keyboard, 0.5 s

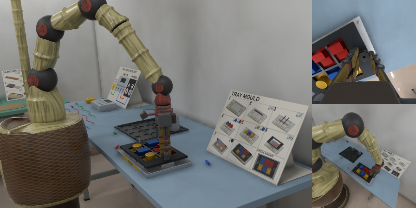R 6 505 1271, -1 100 1, 7 1 -100, 31. Base. Camera 1376, -2 23 97, 100 7 0

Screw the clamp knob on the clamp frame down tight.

> a1 s1 k1 e60 l1 x10
